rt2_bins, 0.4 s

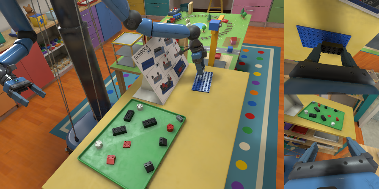R 417 -38 193, 33 78 -53, 92 -15 35, 94. L 76 763 65, 8 25 -97, -95 31 0, 63. Base. Camera 1035 551 709, -76 -12 -64, -6 99 -12

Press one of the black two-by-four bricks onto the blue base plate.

0 128 128 128 128 128 128 0 126 129 121 128 128 128 112 128 128 128
